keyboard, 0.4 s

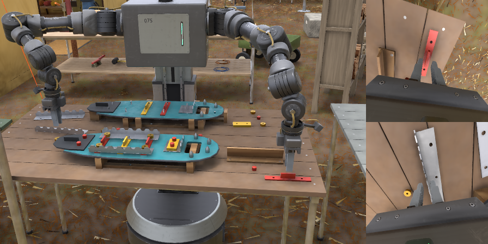R -553 682 1562, 0 100 0, 21 0 98, 19. L 326 680 1150, 0 100 1, -12 1 -99, 22. Base. Camera 734, -1 41 91, 100 3 0

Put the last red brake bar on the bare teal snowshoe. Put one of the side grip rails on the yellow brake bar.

R> f28 L> f27
